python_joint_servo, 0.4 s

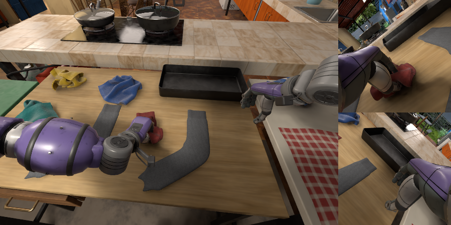R joints 120 76 -102 124 -121 55 -132, 479 -259 952, 0 0 -100, 98 19 0, 50, tips 15 15 124, 21 79 125, 4 80 125, -13 80 122. L joints 99 43 -116 122 -4 -68 103, 478 78 825, 32 -7 -95, -93 19 -32, 18, tips 15 -31 124, 21 -63 125, 4 -64 125, -13 -62 122. Torso joints 426. Base. Head 0 49. Camera 166 0 1305, 66 0 -75, 0 -100 0
right.servo_j([2.089, 1.326, -1.783, 2.172, -2.119, 0.953, -2.299])
right.gripper.move(0.050)
right.move_thumb(0.015, 0.015, 0.124)
right.move_index(0.021, 0.079, 0.125)
right.move_middle(0.004, 0.080, 0.125)
right.move_ring(-0.013, 0.080, 0.122)
left.servo_j([1.726, 0.746, -2.023, 2.137, -0.077, -1.180, 1.804])
left.gripper.move(0.018)
left.move_thumb(0.015, -0.031, 0.124)
left.move_index(0.021, -0.063, 0.125)
left.move_middle(0.004, -0.064, 0.125)
left.move_ring(-0.013, -0.062, 0.122)
torso.move(0.426)
base.move(0.000, 0.000, 0.000)
head.move(0.001, 0.850)

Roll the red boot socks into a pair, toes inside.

right.servo_j([2.089, 1.325, -1.783, 2.171, -2.118, 0.953, -2.299])
right.move_thumb(0.015, 0.014, 0.124)
right.move_ring(-0.013, 0.081, 0.122)
left.servo_j([1.670, 0.746, -2.023, 2.116, -0.223, -1.202, 1.848])
left.gripper.move(0.000)
left.move_thumb(0.016, -0.044, 0.120)
left.move_index(0.021, -0.054, 0.123)
left.move_middle(0.004, -0.060, 0.124)
left.move_ring(-0.013, -0.057, 0.121)
head.move(0.002, 0.849)
